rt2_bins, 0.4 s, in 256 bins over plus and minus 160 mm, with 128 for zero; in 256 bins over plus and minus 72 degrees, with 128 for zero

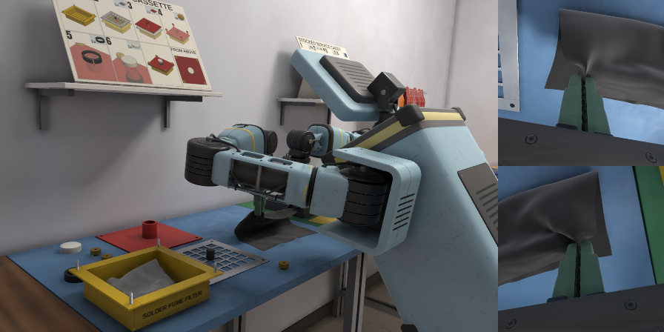R 469 -98 93, 0 -1 -100, -15 -99 1, 2. L 475 87 95, 0 0 -100, -3 -100 0, 2. Base. Camera -293 997 410, 66 -74 -15, -74 -67 4

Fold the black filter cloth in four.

0 114 131 117 128 128 129 255 116 131 117 128 128 127 255 128 128 128
